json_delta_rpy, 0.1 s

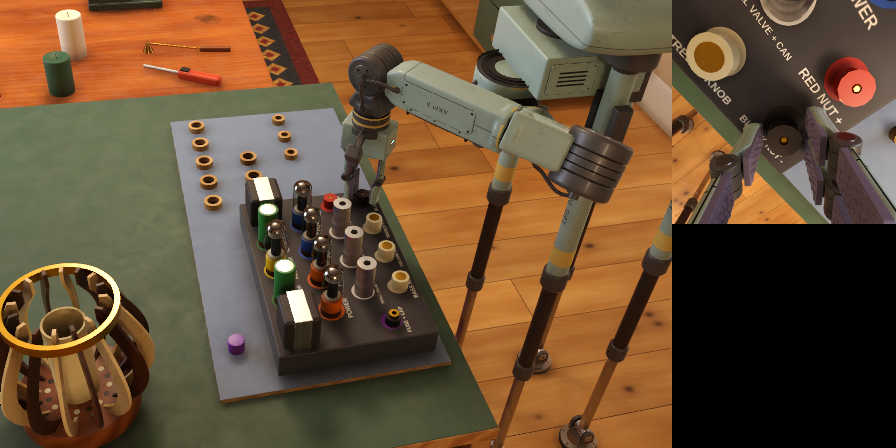R 510 72 85, 0 0 -100, 79 -61 0, 32. Base. Camera 881 1125 952, -22 -73 -65, -97 24 6

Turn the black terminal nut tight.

{"arm": {"position": {"x": 0.7, "y": -0.3, "z": 0.3}, "rotation": {"roll": 0.1, "pitch": 0.1, "yaw": 10.9}, "grip": 0.09}}
